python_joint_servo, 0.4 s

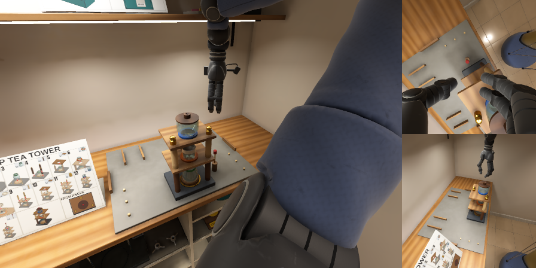R joints 22 137 -31 116 -68 38 -8, 370 -738 1181, -1 1 -100, -34 94 2, 43, tips 0 -34 177, 15 32 178, -15 32 178. Torso joints 646. Base. Head -62 32. Camera 94 -88 1483, 40 -75 -53, -88 -47 0
arm.servo_j([0.388, 2.387, -0.545, 2.027, -1.190, 0.657, -0.147])
arm.gripper.move(0.043)
arm.move_thumb(0.000, -0.034, 0.177)
arm.move_index(0.015, 0.032, 0.178)
arm.move_middle(-0.015, 0.032, 0.178)
torso.move(0.646)
base.move(0.000, 0.000, 0.000)
head.move(-1.083, 0.557)

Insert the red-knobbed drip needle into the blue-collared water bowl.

arm.servo_j([0.391, 2.331, -0.634, 2.079, -1.106, 0.531, -0.402])
head.move(-1.080, 0.558)
